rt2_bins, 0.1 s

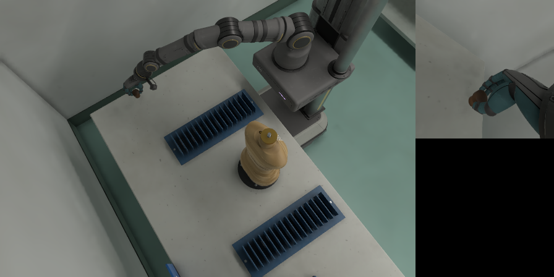R 665 -269 70, 3 -1 -100, 91 -41 3, 24, tips 13 20 104, 18 56 105, 3 56 105. Base. Camera 714 523 1302, -15 -33 -93, -84 54 -6

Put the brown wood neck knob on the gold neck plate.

0 125 134 142 128 129 135 225 128 128 128 128 128 128 128 128 128 128 128 128
